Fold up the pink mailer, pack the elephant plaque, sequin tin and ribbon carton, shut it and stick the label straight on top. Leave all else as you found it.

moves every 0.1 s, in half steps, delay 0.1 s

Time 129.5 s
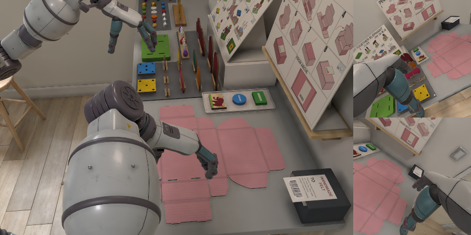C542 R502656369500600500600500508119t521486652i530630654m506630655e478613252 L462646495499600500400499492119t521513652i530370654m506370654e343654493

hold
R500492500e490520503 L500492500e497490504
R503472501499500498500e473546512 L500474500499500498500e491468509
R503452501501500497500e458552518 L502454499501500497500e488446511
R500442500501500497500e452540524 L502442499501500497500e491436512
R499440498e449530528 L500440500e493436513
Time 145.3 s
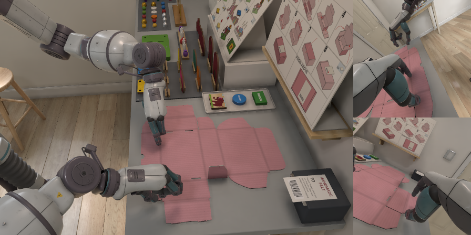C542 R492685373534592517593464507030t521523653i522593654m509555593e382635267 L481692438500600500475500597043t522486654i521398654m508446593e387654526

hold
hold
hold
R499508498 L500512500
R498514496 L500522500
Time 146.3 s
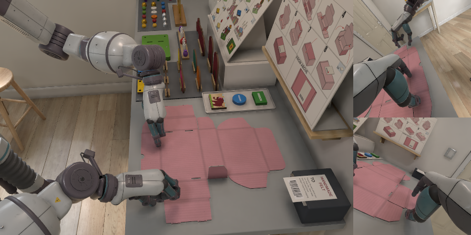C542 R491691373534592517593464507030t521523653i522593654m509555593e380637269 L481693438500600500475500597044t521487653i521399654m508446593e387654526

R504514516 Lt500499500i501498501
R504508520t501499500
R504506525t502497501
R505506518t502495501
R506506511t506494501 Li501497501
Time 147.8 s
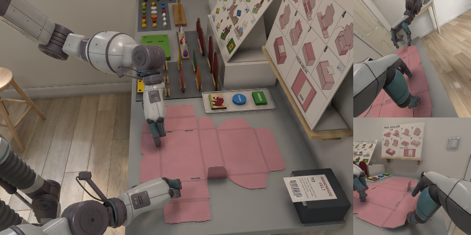C542 R492686376524576560593464509034t514519653i522593654m509555593e378629261 L481693438501600499475501597045t521488653i522399655m508446593e386654526

R499484544510500501500t523500501 Li500493500
R497496565493508499500t520500500 Lt500495500
R496512577483514498500e501570552
R496512573475514495500t499493501e508568557 Li500493501
R498496564472512495500t497496501e519558556
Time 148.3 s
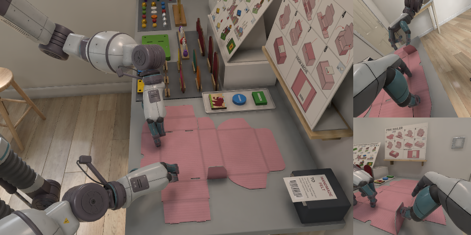C542 R490684390525579556593465508032t537521653i522593654m509555593e382636268 L481693438500600500475500597043t521485653i522397654m508446593e387655526

R497504558473512496500t495498501e521558559
R498520556475512500500t493499501e517560566 Li499495500
R500532550481508499500t492500500e510552561
R500536538488504499500t495501500e505538547 Lt501498500
R501524522492498502500t493502500e510516522
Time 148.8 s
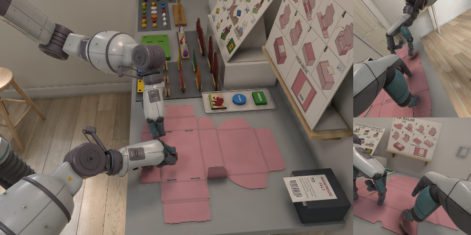C542 R489688402531587538593464507033t528520654i522593654m509555593e385648281 L481693438500600499475501597044t522486653i522398655m508446593e387654526

R505500509495492503500t494502500e523490497 Lt501498500
R508478502494484506500t494500500 Lt502498500
R507462496491474509500t497502499i500499500 L500532500
R501460490486464508500t499504499i500497500m500500499 L500526500t502498500i499494499
R495466482483456507500t501511498i501491499m500500497 L499518498
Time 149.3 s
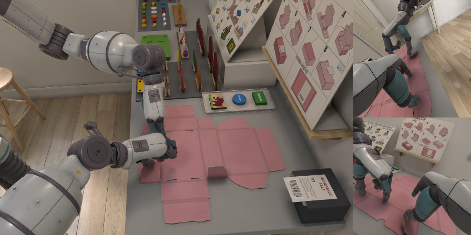C542 R488682403521592534591469527029t521524653i522592654m509555593e398638275 L481693438500600499475501597044t522486653i522398655m508446593e387654526

R489472476481450506500t502520496i502481496m500499496 L499510498t503498501
R488472474478448505500t502522495i503479495m500500496 L499502498t503499501
R487474475478448505500t501518496i502483496m500500496 L502494499
R485476476479448507500t499488503i498512503m500500504 L507488496t502501500i500501500
R487486480482448505500i497517505m500499504 L522490490t498502500i500503501
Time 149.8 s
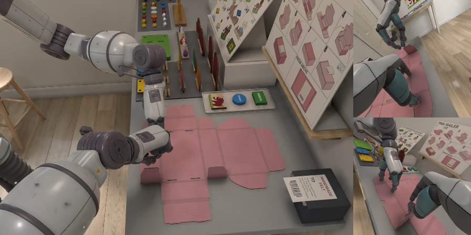C542 R485676397506597522573481566000t523548648i525569650m509554587e413616265 L482692438500600500475500597045t524485654i521392654m508446593e387654526

R491496487483446502500t499486504i498513504 L537496485t497504500i501502501
R494506489487446500500m500501502 L552500479
R494508494488444499500t500501500i500499500 L559500475t498503500i500499500
R494510494488444499500t500502500i500498500 L561502474t499503500
R493510495488446499500t500503500i500498500 L561502474t500503500i500498500e551502456
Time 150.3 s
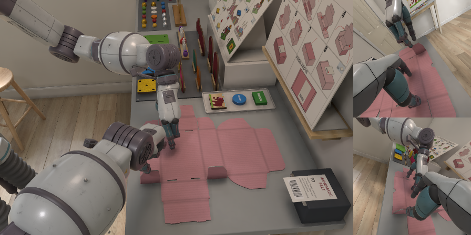C542 R482676393500600509531492595017t522532653i523585655m509554593e426600264 L494690433500600500475500597049t522489654i521394655m508446593e398654520

R493510495488446499500t500503500i500497500 L561502474t500503500i500498500
R494510497488448499500t501512497i502488497m500500497e540492528 L557504476i500498500
R496506497493468499500t499501500i500498500m500499500e528494519 L538500486
Rt499498501m500500501
R496506500499498503500
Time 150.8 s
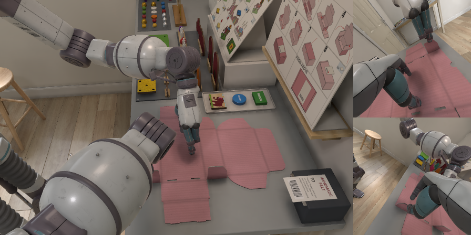C542 R481678392500600500493500600009t521537653i523579655m509554593e436597269 L508691427499600500475500597053t521492654i521392655m508446593e411653510

R498498501
Rt500499500
R500504500500500500500
hold
L500504500
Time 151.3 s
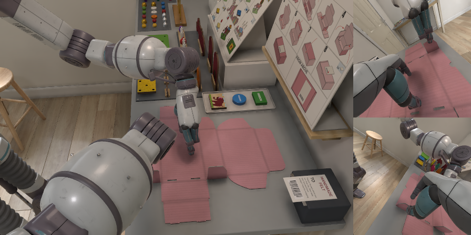C542 R481677392500600500492500600012t521535653i523581655m509555593e436597270 L508690427500600500475500597053t521492654i521392655m508446593e410653510

L501504502
hold
hold
L500504500
hold
R499508498t500502500i500499500 L499508498
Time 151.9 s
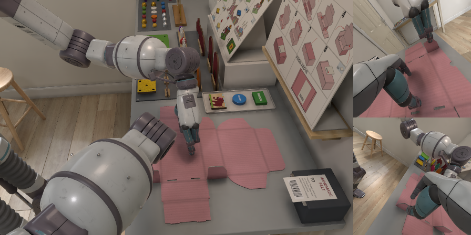C542 R481678392500600500492500600012t521535653i523581655m509555593e436597270 L508691428500600500475500597053t521492654i521392655m508446593e410653510

R499518498 L499516498
R497526499 L499524498
R500528500t501505499i501495499m500500499 L499524498500502500500
R500528500t500502500i500498500 L500526500
R499528498t500501500i500499500 L498536501t500498500i501503500m500500499
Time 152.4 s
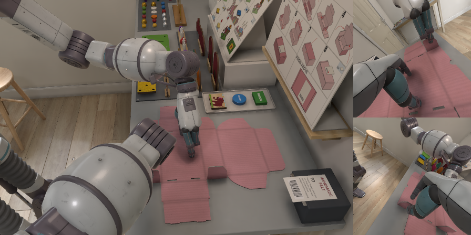C542 R481683392500600500492500600007t522538653i524578655m509555593e435599271 L508693427500600500475500597054t522493654i521393655m508446593e410654509

R502522499t500504499i500496499m500500499 L498542501t500492500i501507500m500500496
R504512500t500499500i500499500m500500501 Lt500489500i501509500
Rt500503499i500497499m500500499 Lt500490500i501506500m501500496
Rt500507498i501494498m500500496 Lt500491500i501504500m501500496
Rt500501501i500499501m500500501 Lt500493500i501502501m500500496
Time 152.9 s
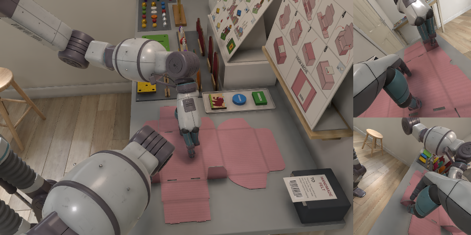C542 R480687391500600500492500600003t522541652i524575654m509555592e435601271 L508694427500600500475500597055t522495653i521394654m509445588e410654509

Rt500501501i500500501m500500502 Lt500494500i501501501m500500496
Rt500500501i500500501 Lm500500498
Rt500504500i501496500 Lt500495501i501500501m500500501
Rt500504500i500496500 Lt500496501m500500503
Rt500504500i500496500 Lm500500503
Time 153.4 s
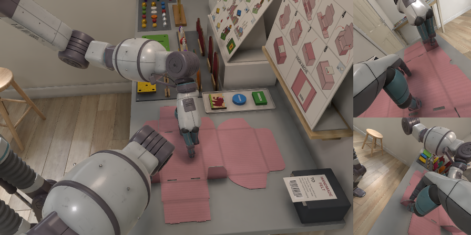C542 R480686391500600500492500600000t522544653i524572655m509555593e435601271 L508694427501600499475501597055t522495653i521393654m509445585e410654509

Rt500504500i500496500 Li501499500m500500503
Rt500504500i501496500
Rt499500500i500499500 Lt500497500m500500502
Rt500504498i501496498m500500499
Rt500508497i501492497m500499496 Lm500500501
Rt501511496i502489496 Lm500500501
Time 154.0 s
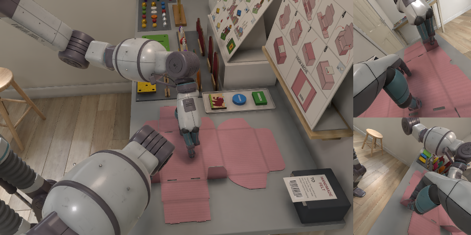C542 R480686391500600500492500600000t522548653i525568655m509555592e435601271 L508694427501600500475501597055t522495653i521394654m509446590e410654509

R513498502m500500496
R524492503m500500496 Lm500500501
R532490505m500500496
R537492505m500500496
R540496503m500500496
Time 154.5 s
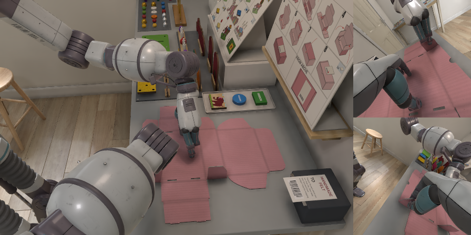C542 R483685392500600500492500600000t523549653i525567654m509554586e437601272 L508694427501600500475501597055t522495653i521393654m509446591e410654509

R544498501e517494514
R542504502m500500496
R542510502
R538516502
R538520502t498510497m500502499
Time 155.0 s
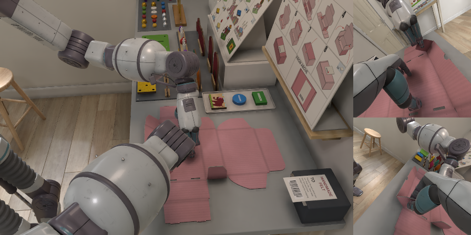C542 R491684393500600500492500600000t524549653i525567654m509554580e440601275 L508694427501600500475501597055t522495653i521393654m509446591e410654509

R535526502
R532530501
R528532501
R525534500
R521530500
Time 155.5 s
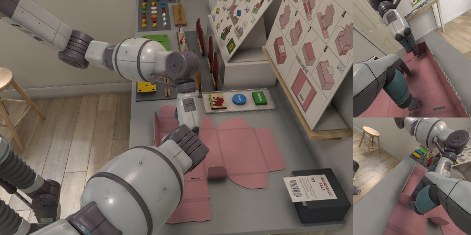C542 R499689393500600500492500600000t522549653i525567654m509556579e443604281 L508694427501600500475501597055t522495653i521393654m509446591e410654509

R512520501
hold
hold
R504504500
hold
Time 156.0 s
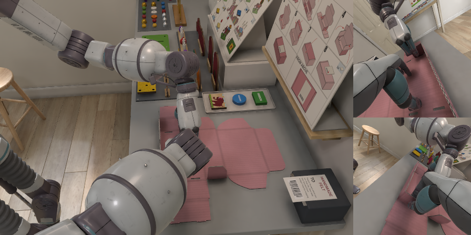C542 R500691393500600500493500600000t521549653i525567654m509556579e443605281 L508694427501600500475501597055t522495653i521393654m509446591e410654509

R507506501
hold
R504504500
Rt501510497
hold
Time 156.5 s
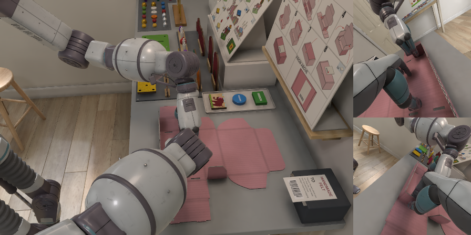C542 R500691393500600500492500600000t521549653i525567654m509556579e443605281 L508694427501600500475501597055t522495653i521393654m509446591e410654509

hold
Ri501491497
Rt501505499i501496499
Rt500499500i501500500
Ri500501500
Rt500499500
Rt500499500i499501500
Rt500499500i500501500
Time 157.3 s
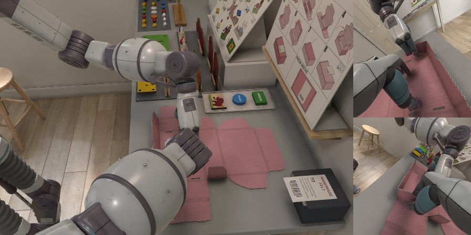C542 R500691393500600500492500600000t522547653i525568655m509556579e443605281 L508694427501600500475501597055t522495653i521393654m509446591e410654509

Rt500494500i499506500m500499506
Ri499506500m500500507
Ri499505500m500500507
Rt500499500i500501500m500500503
R514496501500502500500t500497500i499503500m500500503 L496530502
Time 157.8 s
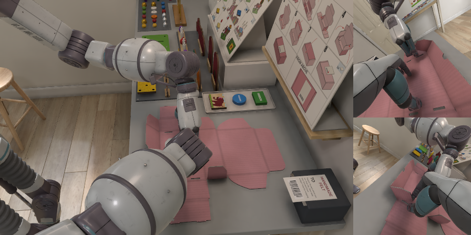C542 R500691393500600500492500600003t521541653i524575655m509556586e443605281 L508694427501600500475501597055t522495653i521393654m509446591e410654509

R529484503500504500500i499503500m500500503 L498514501
R533474507498506501500t500496500i499504500 L500500504500496500500
R526472511499506503500m500500502 L501484515497488499500i501502500m500500502
R514480517500508500500t500497500i500503500m500500502 L504474532495476498500t500495500i500504500
R500494525500508500500i500503500 L507472551492462498500t500490500i500509500m500500501
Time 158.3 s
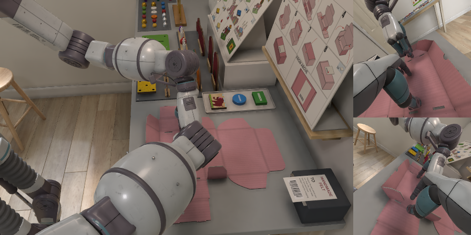C542 R506686395500600500496500600009t521538653i523578655m509556590e446603282 L508692428500600499472501596053t522492653i522393654m509446591e409654511

R492506532500508500500t500497500i499504500m500499502 L507480560490454499500t500480499i501519499m500500496
R493508533500508500500 L511482562487450498500t500499500i500502500m500500501
R498506530500508500500t500496500i499503500 L515484562487450498500t499501500i499499500
R500508525501508502500t500494500i499506500e510502515 L516488559488450495500t499503500i499499500
R505510522501506502500t500491500i499508500 L519490556490450494500t500493500i500509500m500500499
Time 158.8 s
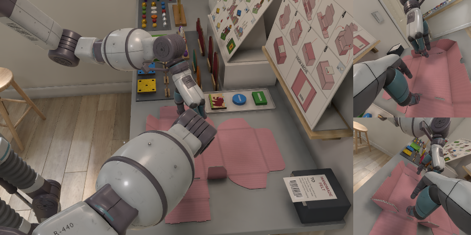C542 R506684403500600500504500600016t521533653i523583655m509555593e449604286 L512684445505599489432512572038t521483653i521402654m509446593e393658517

R509512520500506500500t500490500i499510500 L521494552489450492500t500499500i500501500m500500499e447530478
R514514517500506500500t500490500i499510500 L527498549490450490500t500499500i500501500e451534463
R518516513500506500500t500498500i500502500 L531502545491452487500i500498500m500500501e456536451
R524514510500504500500t501500500i500499500 L536502542492452486500t500499500i500501500
R524518510500504500500t500501500i500499500 L535506540492450486500t501494500i501506500m500500499
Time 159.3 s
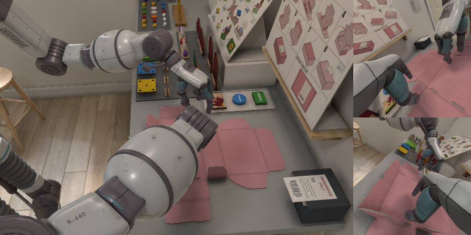C542 R510686408500600500510500599032t521522653i522595655m509555593e452605291 L521681458520597484409525533033t521480653i522406654m509446593e381666508

R525516512500506500500t500497500i500503500 L535504540492450486500t500499500i500501500m499500500
R525514509500506500500 L535504540492450486500t500496500i500503500
R518512508 L527504529494464489500t500501500i500497500m500500501
L510506510499482494500
R502504499 Lt500501500
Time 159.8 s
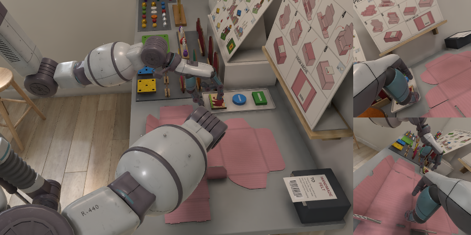C542 R516690410500600500513500599035t521520653i522597655m509555593e454607295 L530681468536593487407535494029t521477653i522408654m508446593e377673489

R499502498 Li499499500
hold
hold
R500504500
R501504502
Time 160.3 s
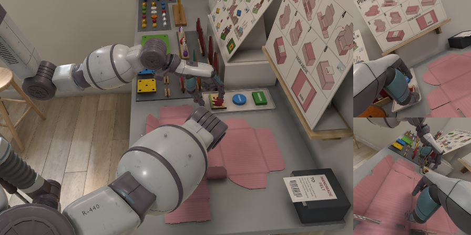C542 R516689410500600500514500599035t521520653i522597655m509555593e453607295 L530681468537592489407536493030t521477653i522407654m509446593e377673488

L500504500
hold
hold
R500504500
R500512500 L500510500
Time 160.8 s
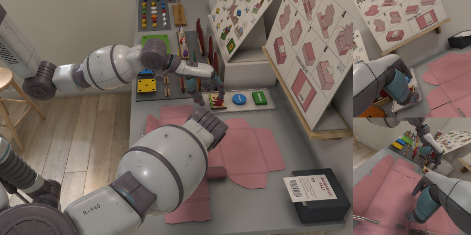C542 R517690410500600500514500599035t521520653i522597655m509555593e454607295 L530681468537592489407536493030t521477653i522407654m509446593e377673488

R500520500 L500518500
R498526501 L499522498
R498526501 L499520498
R500526500 L499520498
R499528498 L500522500
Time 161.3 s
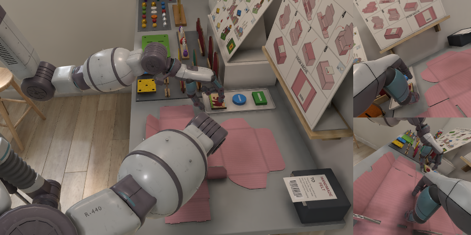C542 R517694411500600500513500599035t521520653i522596655m509555593e453610297 L530685468537592489407536493030t521477653i522407654m509446593e376673488

R498534496i499501500e500508504 L502530499
R498536496 L504532495
Ri499502500 L506524490
Rt501501501 L508516485e503500510
Ri499503501 L508510477e506496515
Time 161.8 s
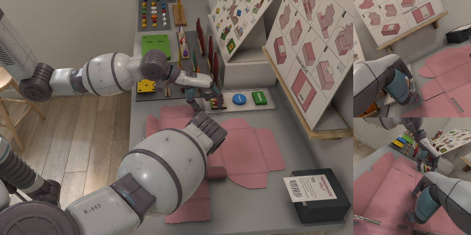C542 R517694411500600500513500599036t521519653i521595654m509555593e454609297 L529691466537592489407536493028t520475652i522407654m509446593e375673487

L508508477500502500500e505498509
L508508482t502504501e503500501
Ri500504501 Lt503505501e501502497
Rt502501501 Lt505506502
Ri500505501 Lt506507502
Lt506508502
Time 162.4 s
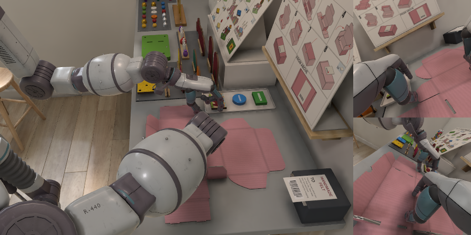C542 R517694411500600500514500599035t521519653i521595655m509555593e454609297 L529691463536593489407536494026t518473652i522407654m509446593e376673489

Rt502501500 L509508491t507509502
Ri499506500 L507510487
L507510487t509510501
hold
Lt511511501
Rt503501500i500506500 Lt512511501
L504510491493500499500t513511502
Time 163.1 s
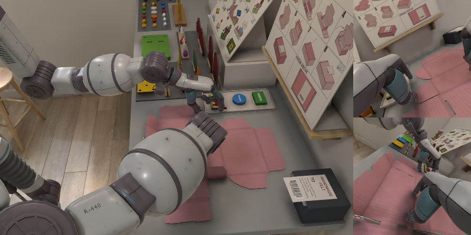C542 R517694411500600500513500599035t521519653i521595654m509555593e454609297 L530691463536593489407536495028t517475653i522407654m509446593e376673489

Ri500507501 L506500494477506499500t514511502
Ri499506501 L506490499458514498500t515511502
L507484501445518495500t517511501
Rt502501501i498507501 L508482498443518495500t519506500e506458608
L507482492446516497500t521502500
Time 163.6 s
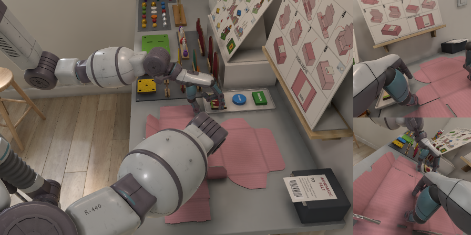C542 R517694411500600500513500599036t521519653i522595654m509555593e454609297 L530688464535585460407536495038t514485653i522407654m509446593e377666509

L509484486452514499500t522498500
Ri498509501 L508486473468506499500t523497500
L505490459487498500500t520496500
Rt502503500i499510500 L503502437505494502500t513497500
Rt502503500i499510500 L505514429521490500500t506501501
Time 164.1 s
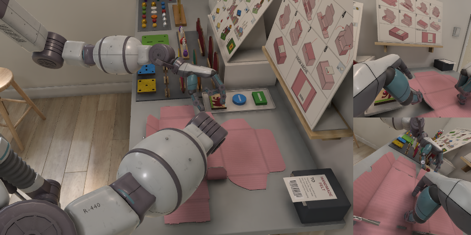C542 R517694411501600500513500599036t521518654i521595655m509555592e453609297 L530681461530571437407535495031t536478652i522407654m509446593e380661519

L509512432527486499500t494502502
Ri499509500 L510500438528486501500t494500501
L507508442528488501500t491499500
L508518443528488501500t491499500
Ri499508500 L507532451522490502500e503516437
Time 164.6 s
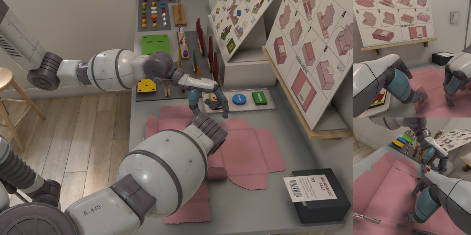C542 R517694410500600500513500599035t522520653i522597654m509555593e454609297 L531684443535584459407536494032t532479654i522407654m509446593e380672491

L508538459513494502500t492499500e506504477
R498532501 L506526477508500502500t493499500e510496506
R496526502 L506504490504506503500t494499499e517492523
R496514502 L507482501506516506500t496500499e533480548
R494502501 L506462503507526510500t498499500i500501500
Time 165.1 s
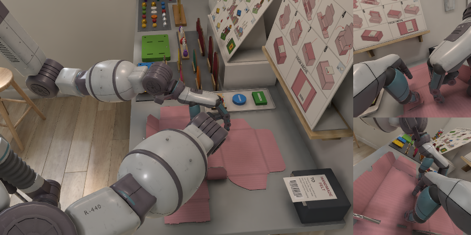C542 R517694410500600500513500599036t521520653i521597654m509555593e454609297 L532688436533589468406534497030t521476653i522407654m509446593e385670493

R487496500t502500500i499506501 L501454511511534508500t501498500i500502500
R478492501t500503499i501495500 L489464517516544509500t502491499i501509499m500500498
R470492498t499513498i502481499m500500497 L482470521519550510500t503480496i503519496m500501496
R469496497t499498500i501502500m500500501 L481474524519550510500t503476495i504523495
R470500496t499494501i500505500 L482482521518552508500t502482496m500500496
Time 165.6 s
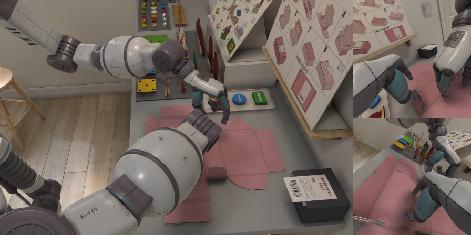C542 R513692410501600500513500599030t522525653i521596655m509555592e452608294 L530679439518594472409526531015t521467652i523416653m509446591e398657514

R471502497t499492501i499504500 L487486518519552506500t499512503i498488503m500499504
R474504498i500496500 L491490516518554504500i497483505m500500503
R472506499 L491496514516554505500t498514504i497488504m500500503
R474506498 L494502510514554504500i499498501m500499501
R474506498e494496489 L498506505513554502500t500499500
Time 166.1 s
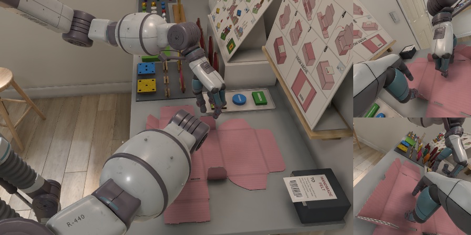C542 R505691410501600500514500599035t521520653i521597655m509555593e449608289 L526675445503599487437512577018t521469653i522415655m509446592e414639528

R476508497 L499508503512556501500i500502500
R478508498 L499510503512556501500t500497500
R478508498 L500512504513554500500t500497500i500502500
R478506498 L499510503513552500500t501489498i502510498m500500498
R484506500 L501506502507534501500t500499500i500502500m500500501
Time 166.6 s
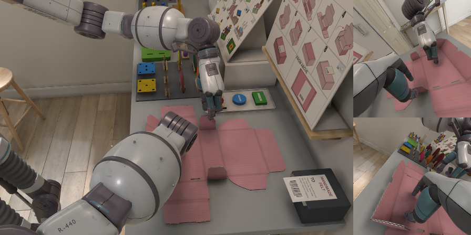C542 R499692409500600500514500599035t521520653i521597655m509555593e447607287 L526677447501600498482502598013t521465653i523417655m509445592e427632524

L500504500m500500501
L497504499501502502500
hold
L500502500t500501500
hold
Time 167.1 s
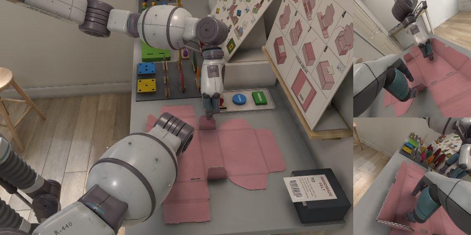C542 R498692409500600500513500599035t521520653i521597655m509555593e447608287 L526677447500600500493500600012t521465653i523419655m509445593e429631523

R499506498500502500500 L500508500t500498500i500502500
R500512500 L500520500t501494499i501506499m500500498
R498518501 L500530500t500498500i500503500m499500500
R498520501 L500532500500502500500t500498500i500503500m500501500
R499522498 L500530500t500501500i500499500m500500501
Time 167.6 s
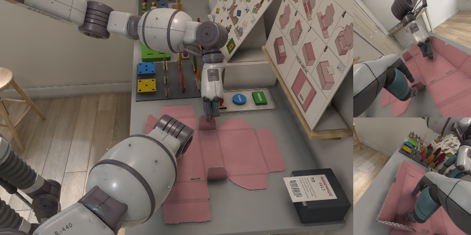C542 R498694409501600500514500599035t521519653i522596655m509555593e447609287 L526682447500600500493500600007t522462653i523423655m508446592e429632522

R498530496i500501500 L500534500t500501500i500501500
R498534496 L502528499t500497499i501504499m500500499
Ri500502500 L504516500t500500501i500500501m500500501
Lt500500501i500501500m500500501
Lt500496499i500505499m500500499
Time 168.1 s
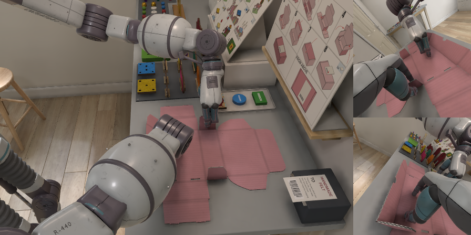C542 R498694410501600500514500599036t521518653i522595654m509555593e447609288 L525687447500600500494500600006t522461653i524424655m509446593e428634520

Ri499503500 Lt500498500i500503500m500500499
Lt500495500i501504500
Li500503501m500500501
Rt501501500i500503501 Lt500496500i501504500
Lt500495500i501505500
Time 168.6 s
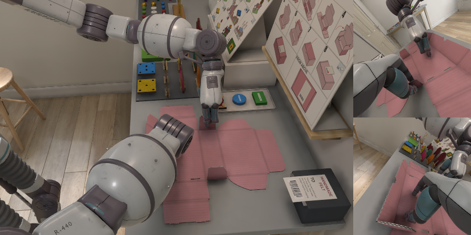C542 R498694409500600500514500599036t521519653i521596654m509555593e447609288 L525687447500600500494500600000t522456653i524430655m509446593e428634521

Rt501502500 Lt500495500i501505500
R498534496500502500500i500504501 Lt499495500i500504500
Lt500497499i500504499m500500499
Rt501502501 Lt500493497i501508496m500500496
Lt501489496i502512495
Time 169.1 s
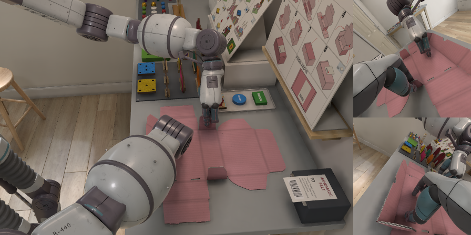C542 R498694409501600500515500599036t521519653i522596654m509555593e447609287 L525687447500600500494500600000t522453653i525433655m509446592e428634521

Ri499505501 L499498498499500498500t501489496m500500496
R498534496 L486490496500500496500t501489496m500500496
L478486496501500493500m500500496
L471488497501500490500i502512496m500500496
Ri499506501 L469490497501502490500
